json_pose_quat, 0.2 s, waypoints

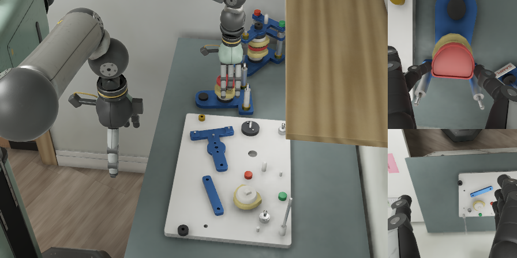R 351 -133 379, 0 0 -100, 0 100 0, 126, tips 0 -75 145, 23 74 147, 0 74 147, -23 74 147. L 574 462 102, -1 0 -100, -12 99 0, 63, tips 0 42 145, 23 -86 142, 0 -38 146, -23 -79 145. Base. Camera 585 -939 1223, -6 72 -70, 100 9 0
{"right": {"position": [0.351, -0.133, 0.379], "rotation": [0.001, 0.000, -1.000, 0.001], "gripper": 0.126, "thumb": [0.000, -0.075, 0.145], "index": [0.023, 0.074, 0.147], "middle": [0.000, 0.074, 0.147], "ring": [-0.023, 0.074, 0.147]}, "left": {"position": [0.574, 0.462, 0.102], "rotation": [0.007, 0.060, -0.998, -0.002], "gripper": 0.063, "thumb": [0.000, 0.042, 0.145], "index": [0.023, -0.086, 0.142], "middle": [0.000, -0.038, 0.146], "ring": [-0.023, -0.079, 0.145]}, "base": [0.000, 0.000, 0.000]}

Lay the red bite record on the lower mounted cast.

{"right": {"position": [0.351, -0.134, 0.379], "rotation": [0.001, 0.000, -1.000, 0.000]}, "left": {"position": [0.574, 0.462, 0.098], "rotation": [0.010, 0.062, -0.998, 0.001], "gripper": 0.048, "thumb": [0.000, 0.030, 0.143], "index": [0.023, -0.089, 0.139], "middle": [0.000, -0.021, 0.144]}}
